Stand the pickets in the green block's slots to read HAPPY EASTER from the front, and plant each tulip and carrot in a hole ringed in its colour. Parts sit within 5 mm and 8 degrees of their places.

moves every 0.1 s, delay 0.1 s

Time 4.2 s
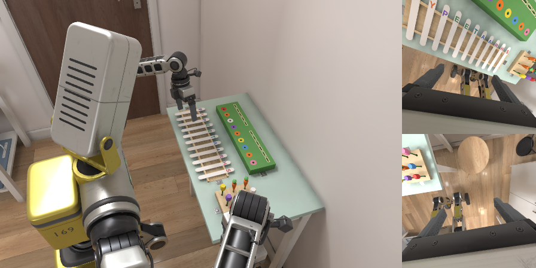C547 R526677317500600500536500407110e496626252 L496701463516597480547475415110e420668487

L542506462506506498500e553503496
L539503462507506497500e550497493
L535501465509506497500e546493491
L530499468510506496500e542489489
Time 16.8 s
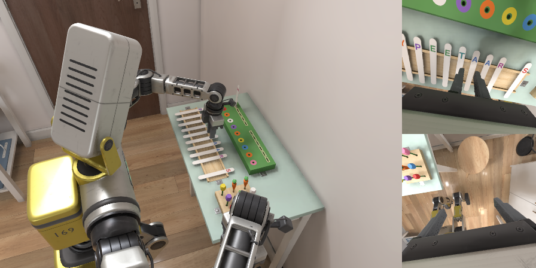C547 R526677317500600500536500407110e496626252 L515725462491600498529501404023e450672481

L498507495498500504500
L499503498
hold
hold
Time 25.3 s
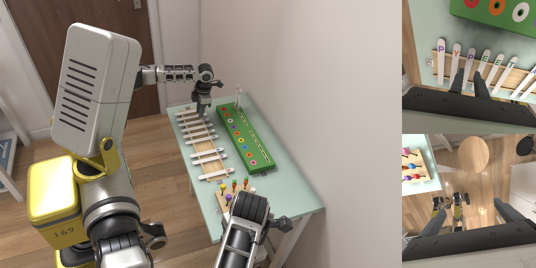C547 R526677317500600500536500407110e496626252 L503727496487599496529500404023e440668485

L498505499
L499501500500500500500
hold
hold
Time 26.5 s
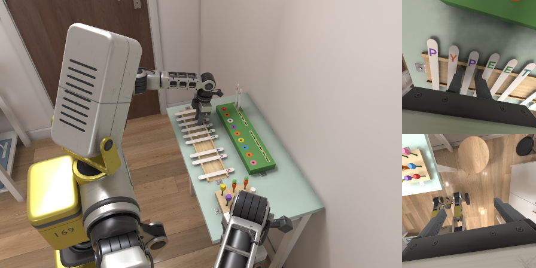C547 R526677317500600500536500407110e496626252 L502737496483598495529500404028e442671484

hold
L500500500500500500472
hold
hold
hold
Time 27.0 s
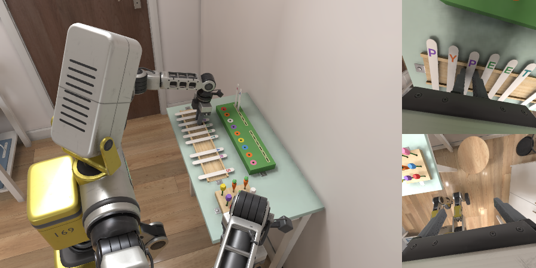C547 R526677317500600500536500407110e496626252 L502737496483598495529500404017e442671484

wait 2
L502490500501500497500
L505479500502500494500
L511469501504500488500
L517466501505500481500
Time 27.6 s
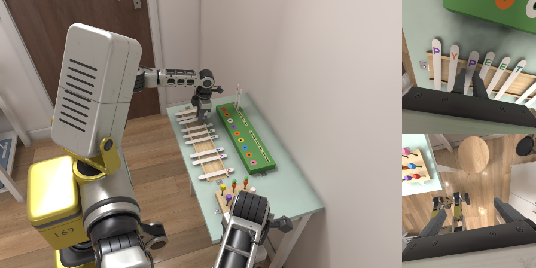C547 R526677317500600500536500407110e496626252 L504731496490599497529500404017e439670484

L522466500506500477500
L524469499507499476500
L528472499508499476500
L531475500508500476500e485493502
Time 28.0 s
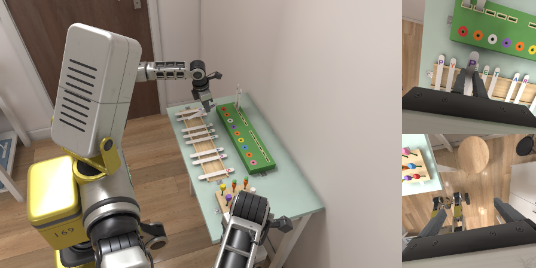C547 R526677317500600500536500407110e496626252 L514716496525597508530500404017e429666487

L533478501507501475500e489496501
L534480501507500475500
L534484501508500475500
L533486503508500475500
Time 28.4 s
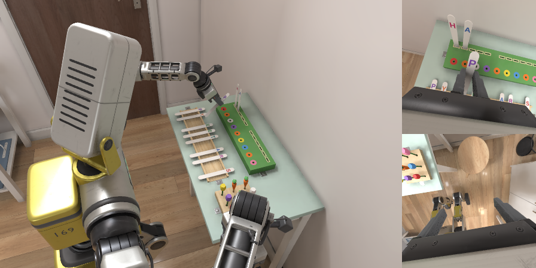C547 R526676317500600500536500407110e496626252 L528707496558579518530500404017e424665487

L532487505508500475500
L532490505508500475500
L530494506507500476500
L528498506507500476500
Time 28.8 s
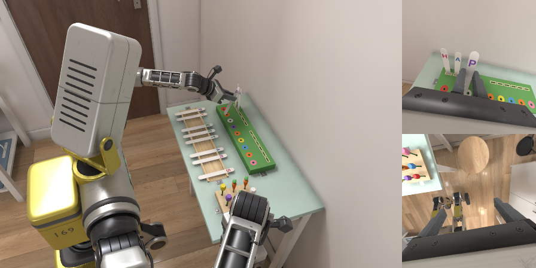C547 R526677317500600500536500407110e496626252 L543701498583550526530500404017e424669487

L523502506507500479500
L517506506505500483500
L510509507504500488500
L504511506502499493500
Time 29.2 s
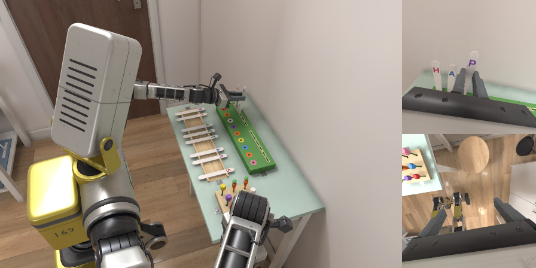C547 R526677317500600500536500407110e496626252 L552703500593522528529499404017e428682483

L501506504501499497500
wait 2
L500500500
L500501500
L500502501
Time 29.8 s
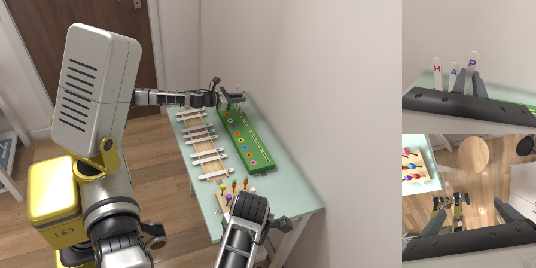C547 R526677317500600500536500407110e496626252 L552705502594517529530500405017e429688481

L500503501
L500504501
L500505500
L500506500
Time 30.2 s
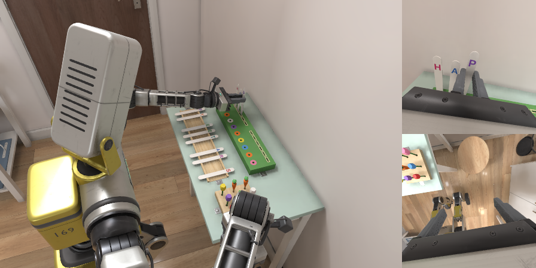C547 R526677317500600500536500407110e496626252 L552706502594517529530500405017e429689480

L500508500
L500510500
L500513500
L500515500
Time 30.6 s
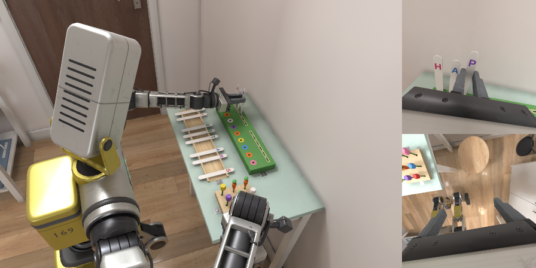C547 R525676317500600500536500407110e496626252 L552706502594516529530500405017e429691479

L500501500499500502500
hold
hold
hold
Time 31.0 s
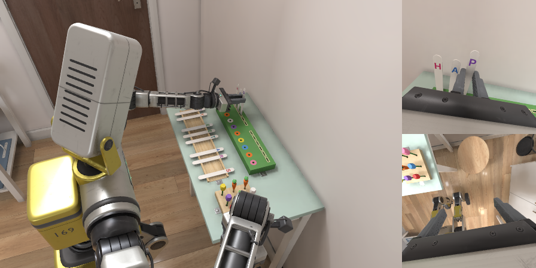C547 R526677317500600500536500407110e496626252 L552707502594517529530500405017e429690480

hold
hold
L500501500500500501500
L500503500
L500504500
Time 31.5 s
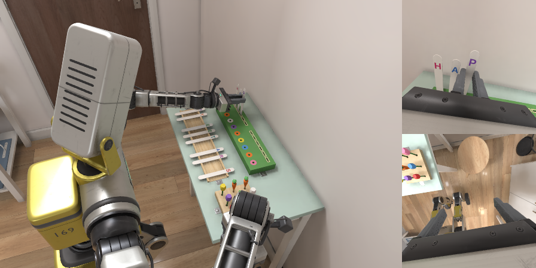C547 R526676317500600500536500407110e496626252 L552707502594518529530500404017e429690480

L500506499
L500508499
L501506500
L500504500
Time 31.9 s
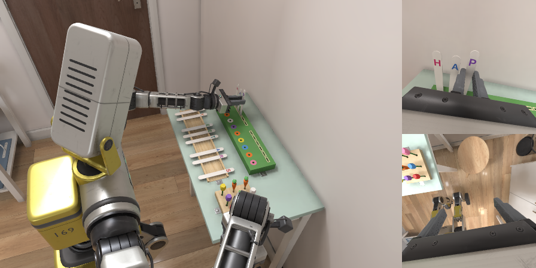C547 R526677317500600500536500407110e496626252 L552709502594518529530500405017e429691479

L500505500
L500505500
L500504500
L500504499
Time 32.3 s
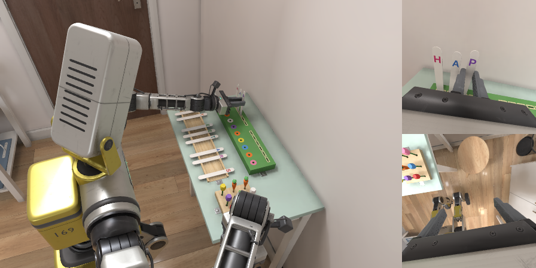C547 R526677317500600500536500407110e496626252 L552711502594518529530500405017e429693478

L500504499
L500504500
hold
hold
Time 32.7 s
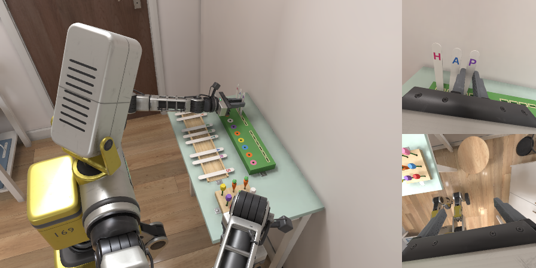C547 R526677317500600500536500407110e496626252 L552713502594518529530500405017e429694478

hold
L500500500500500500510
L500500500500500500506
hold
hold
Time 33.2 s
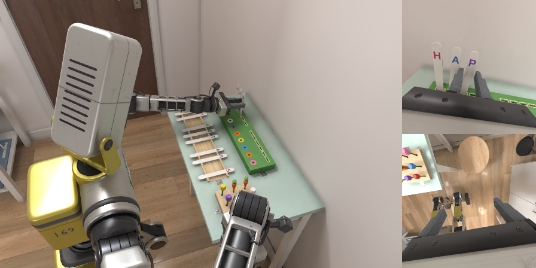C547 R526677317500600500536500407110e496626252 L552713502594518529530500405023e429694478

L494499499499500502500
L482499496498500506500
L474499496497501512500
L470502499495500518500
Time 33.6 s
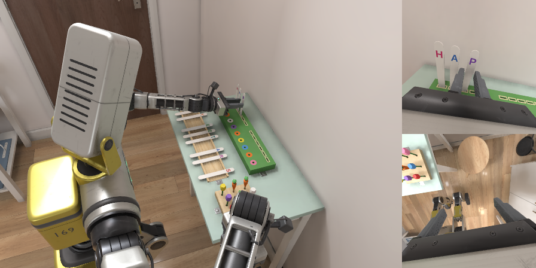C547 R526677317500600500536500407110e496626252 L549712501593522529530500405023e426690480

L469505503493499522500
L471506504492500522500
L473505506493500522500
L473506506493500523500
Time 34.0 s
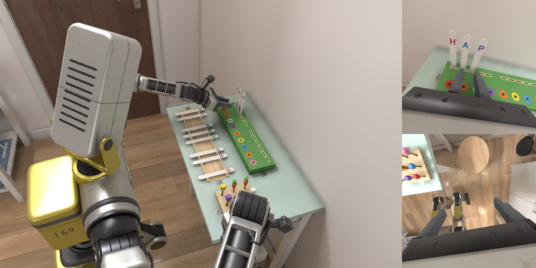C547 R526677317500600500536500407110e496626252 L534714502580555525530500405023e419668487

L473506506492500524500
L473506507491500524500
L473505508492501524500
L473506508492501524500
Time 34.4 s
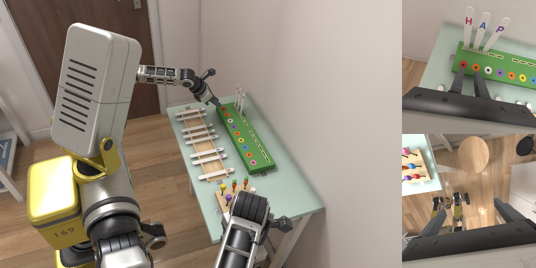C547 R526677317500600500536500407110e496626252 L522717506555582517530500405023e421665487

L473507509492500524500
L472508510493500524500
L472509509493500524500e524496499
L473511509493500524500
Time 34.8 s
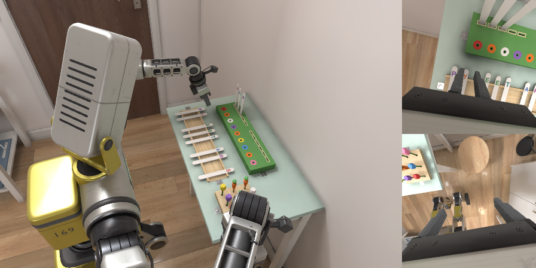C547 R526677317500600500536500407110e496626252 L510720510522597506529500404023e429664487

L475512509494499522500
L479515508494499519500
L484515506495500515500
L490513503497500510500
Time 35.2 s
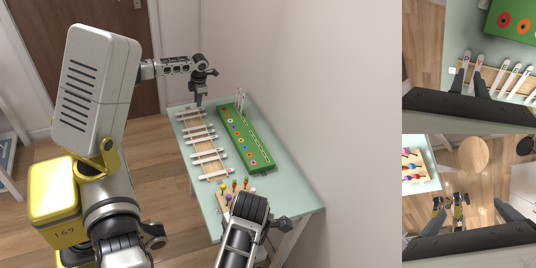C547 R526676317500600500536500407110e496626252 L501725513494600498530500405023e438665486

L494509501499500506500
L497504501
hold
hold
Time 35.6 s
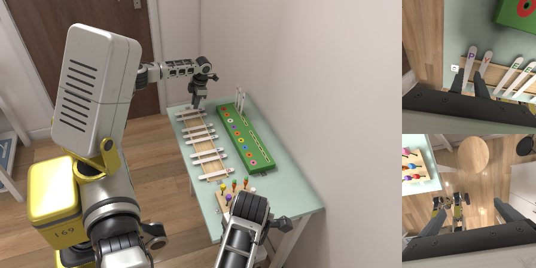C547 R526676317500600500536500407110e496626252 L497729514483598495530500404023e443666484

L500508500500500500505
L500516501
L500518501
L500515500
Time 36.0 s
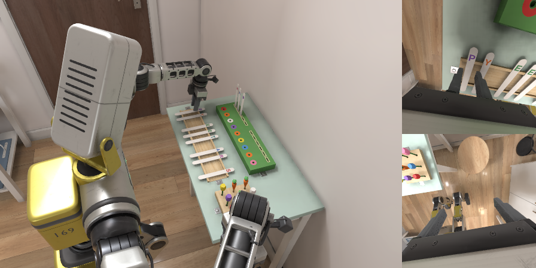C547 R526677317500600500536500407110e496626252 L497733514483598494530500404028e444668483

L500509500
L500504500
hold
hold
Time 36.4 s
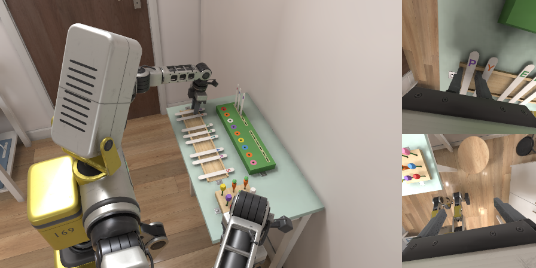C547 R526677317500600500536500407110e496626252 L497737514483598495530500404028e444670483

hold
L500500500500500500472
hold
hold
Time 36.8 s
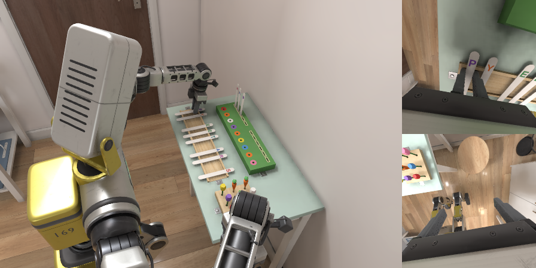C547 R526677317500600500536500407110e496626252 L497737514483598495530500404017e444670483

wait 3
L502490499501500497500
L506480497502500494500
L513471493504500487500
L520466489506500481500
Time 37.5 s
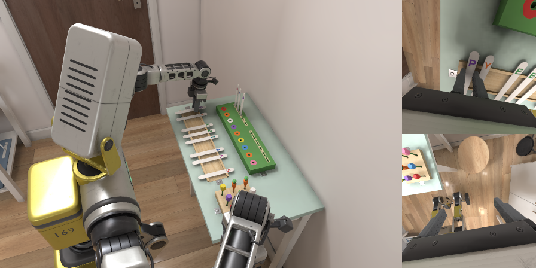C547 R526677317500600500536500407110e496626252 L499731513490599497529500404017e438667485

L525465485507500478500
L530468481507500476500e473491504
L534472479507501475500e478493502
L536475478507501475500e485497501
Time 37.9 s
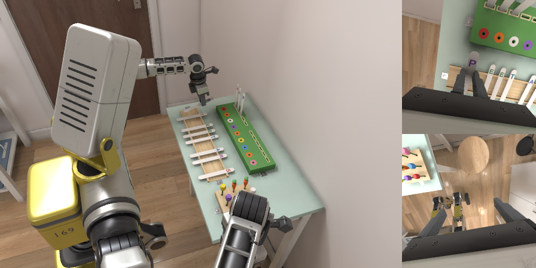C547 R526676317500600500536500407110e496626252 L509718507520598507530501405017e428663487

L539478478507500476500e493499501
L540481480507500476500
L539483483507500475500
L538485485507500475500
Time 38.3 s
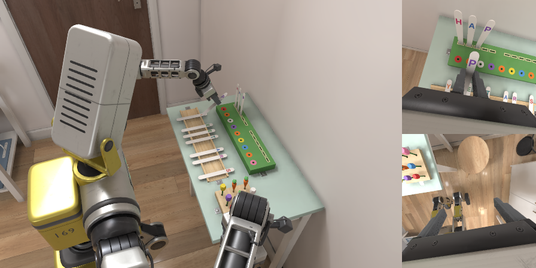C547 R526677317500600500536500407110e496626252 L526708498554582517529500404017e424663487

L537488489508500475500
L535491493508500475500
L532495496507500476500
L529498499507500476500
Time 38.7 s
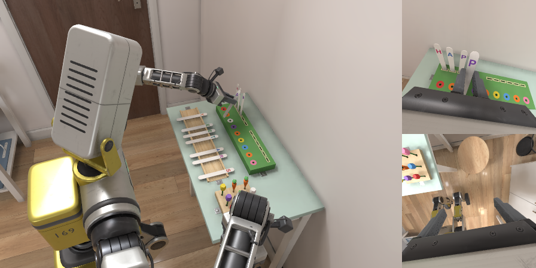C547 R526676317500600500536500407110e496626252 L543702492581554525529500404017e426667487

L524502501507500479500
L517506504506500483500
L510508505504500488500
L504509505502500493500
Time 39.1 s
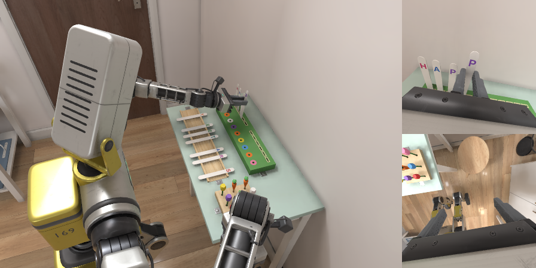C547 R526677317500600500536500407110e496626252 L553702492593524528529500404017e431680484

L501506503
L500502502501499499500
hold
L500500500500500500500
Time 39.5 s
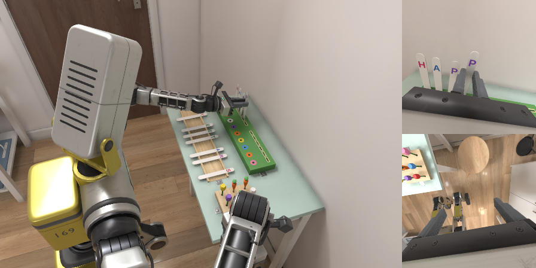C547 R526677317500600500536500407110e496626252 L554705494594517529529500404017e431686482

hold
L500501500
L500502501
L500503501
L500504501
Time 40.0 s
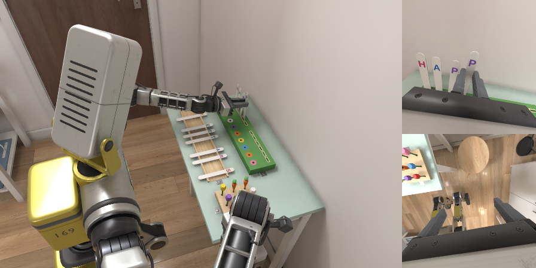C547 R526677317500600500536500407110e496626252 L554706494594517529529500404017e431687481

L500505501
L500506501
L500509500
L500511500
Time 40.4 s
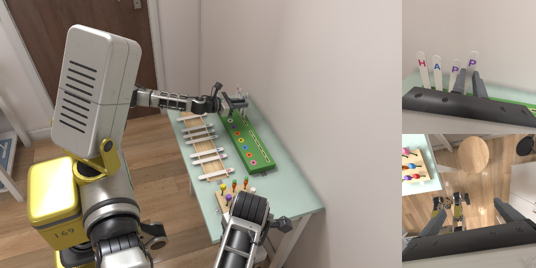C547 R525676317500600500536500407110e496626252 L554706494594516529529500404017e431688481

L500514500
L500501501500500501500
L500501500499500502500
L500501500
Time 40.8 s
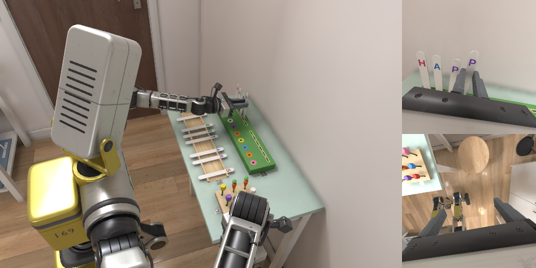C547 R526677318500600500536500407110e496626252 L555706494594516529529500404017e431688481

hold
hold
hold
L500500500500500501500
L499502500
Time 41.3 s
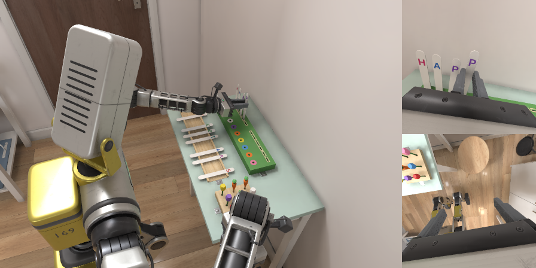C547 R526676317500600500536500407110e496626252 L554707494594517529529500404017e431687481

L499504500
L500505500
L500505500
L500504500
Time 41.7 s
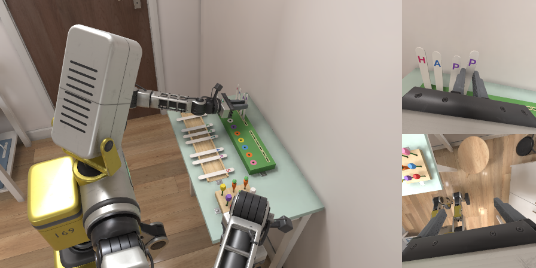C547 R526676317500600500536500407110e496626252 L554709494594517529529500404017e431689481

L500504500499500501500
L500505500
L500505500
L500505499
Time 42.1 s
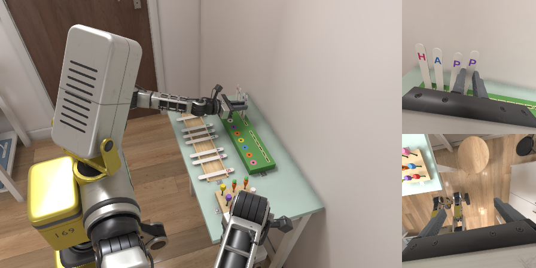C547 R526677317500600500536500407110e496626252 L554711495594518529529500404017e431689480

L500504500
L500505500
L500504500
L500502500
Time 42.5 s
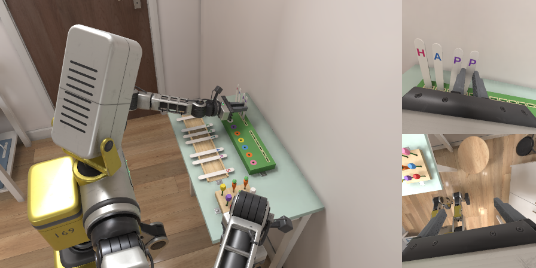C547 R526677317500600500536500407110e496626252 L554712495594518529529499404017e431691480

hold
hold
L500500500500500500510
L500500500500500500506
hold
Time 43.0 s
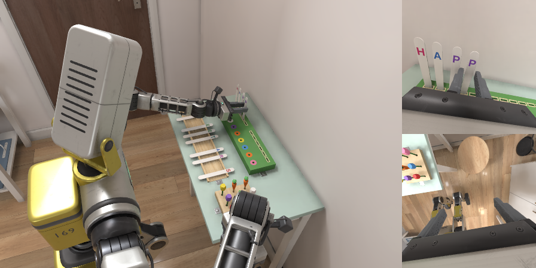C547 R526677317500600500536500407110e496626252 L554713495594518529529499404027e431691480

hold
L494500498499500502500
L482499496498500506500
L473499497497500512500
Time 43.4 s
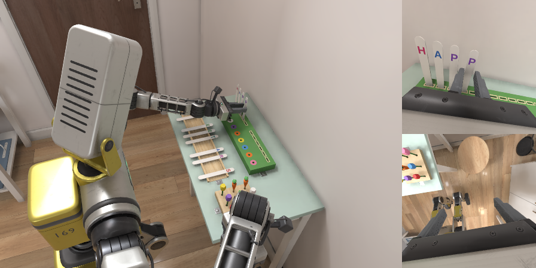C547 R526677317500600500536500407110e496626252 L551712494593523528529499404023e428687482

L470502499495500518500
L469505501493499522500
L470506503492499524500
L472506505492500525500
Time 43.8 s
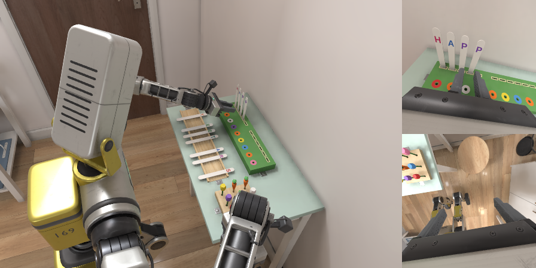C547 R526677317500600500536500407110e496626252 L539714494583548527530500405023e423674486

L473506506492501524500
L473506506492501524500
L472505506492500524500
L473505506492500524500
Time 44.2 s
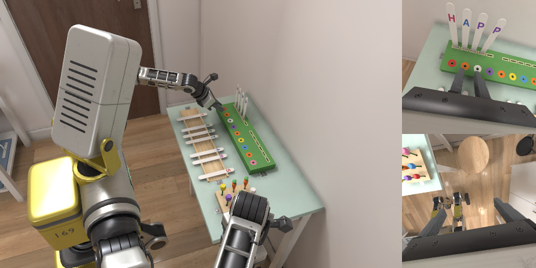C547 R526677317500600500536500407110e496626252 L525716497557581518530500405023e422665487

L473506507492500524500
L473507508493500524500e517493500
L473508509493500524500
L472509509493500524500
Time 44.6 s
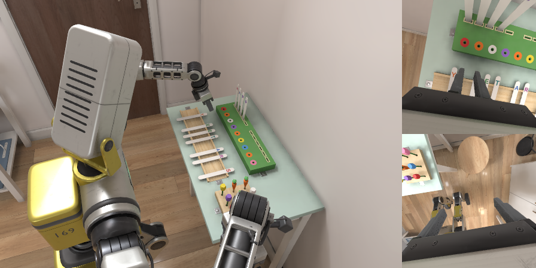C547 R526676317500600500536500407110e496626252 L514719500528596509530500405023e426663487

L473512508493500524500
L476513507493500521500
L480514506494500518500
L485514505496500514500
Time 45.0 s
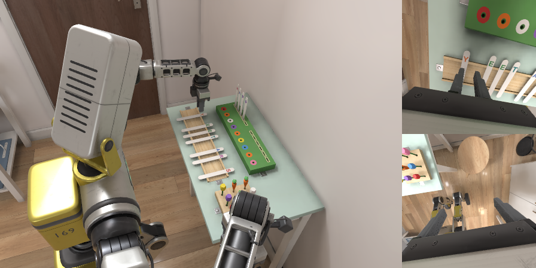C547 R526677317500600500536500407110e496626252 L503724504495600498530499405023e435663486

L491512503498500509500
L495508501499500505500
L498504500
hold
